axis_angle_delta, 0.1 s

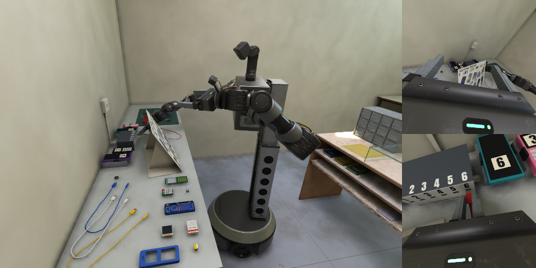R 813 -20 56, 73 22 -65, 29 -96 0, 15. L 350 519 482, 91 -41 -11, -38 -90 20, 110. Base. Camera 212 1333 696, 10 -91 -41, -99 -11 2

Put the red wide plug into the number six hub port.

right position: 0.4 0.1 0.1; rotation: -0.08 -0.77 -0.63 0.1; gripper: 0.0
left position: 0.0 0.0 0.0
